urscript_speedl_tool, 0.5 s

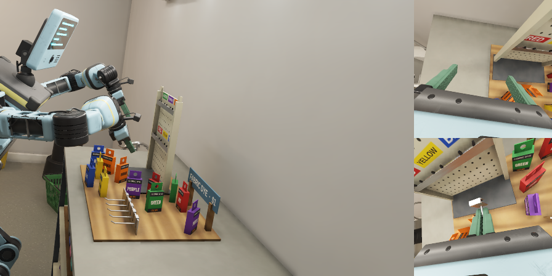R -235 407 1568, 45 78 44, 34 31 -89, 3. L -325 328 1897, 55 83 13, 23 0 -97, 110. Base. Camera 1420, 3 19 98, 98 -17 0

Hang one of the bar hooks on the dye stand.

speedl(in_tool([0.057, -0.219, 0.086, 0.00, 0.00, 0.00]), a=5) # right
rq_move(255) # right
speedl(in_tool([0.000, 0.000, 0.000, 0.00, 0.00, 0.00]), a=5) # left
rq_move(0) # left
set_base([0.000, 0.000, 0.000])
